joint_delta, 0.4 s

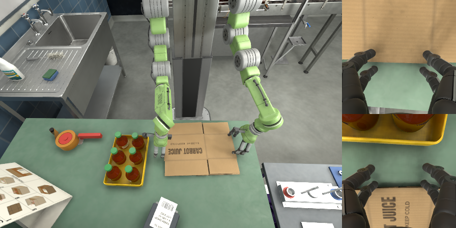R joints -2 2 43 48 28 -116 -141, 538 -227 26, -1 -19 -98, -100 -1 1, 88, tips 18 -52 147, 18 52 147, -18 52 147, -18 -52 146. L joints 10 -2 66 17 54 -103 20, 534 183 28, 0 -38 -93, -100 -1 0, 87, tips 18 52 147, 18 -52 147, -18 -52 147, -18 52 147. Torso joints 825. Base. Camera 939 -124 897, -58 -3 -82, 1 100 -5

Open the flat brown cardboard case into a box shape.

R500517472487481535486501t500500500i500500500m500500501r500499500 L498517467498489525484500i500500500m500500500r500500500 B500500500
